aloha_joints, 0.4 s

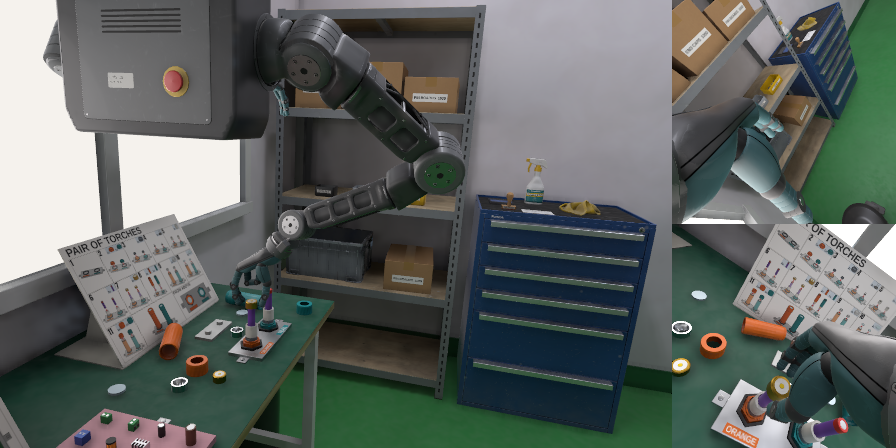R joints 39 50 -104 118 42 -29 -10, 185 -63 132, -7 0 -100, 0 100 0, 42, tips 14 18 125, 24 75 126, 6 74 125, -10 40 63. L joints 62 -5 -6 73 19 -101 -18, 680 99 589, 0 1 -100, -82 58 0, 96, tips 15 12 123, 21 -106 124, 4 -106 125, -13 -107 122. Torso joints 555. Base. Camera -742 -505 563, 94 24 -22, 26 -97 4
[1.084, -0.084, -0.112, 1.283, 0.338, -1.760, -0.307, 1.00, 0.015, 0.012, 0.123, 0.021, -0.106, 0.124, 0.004, -0.106, 0.125, -0.013, -0.107, 0.122, 0.683, 0.866, -1.820, 2.055, 0.732, -0.510, -0.178, 0.44, 0.014, 0.018, 0.125, 0.024, 0.075, 0.126, 0.006, 0.074, 0.125, -0.010, 0.040, 0.063, 0.555, 0.000, 0.000, 0.000]

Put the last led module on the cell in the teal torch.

[1.084, -0.084, -0.112, 1.282, 0.338, -1.760, -0.307, 1.00, 0.015, 0.012, 0.123, 0.021, -0.106, 0.124, 0.004, -0.106, 0.125, -0.013, -0.107, 0.122, 0.696, 0.868, -1.831, 2.065, 0.746, -0.515, -0.195, 0.43, 0.015, 0.019, 0.125, 0.024, 0.075, 0.125, 0.006, 0.074, 0.125, -0.010, 0.040, 0.065, 0.555, 0.000, 0.000, 0.000]
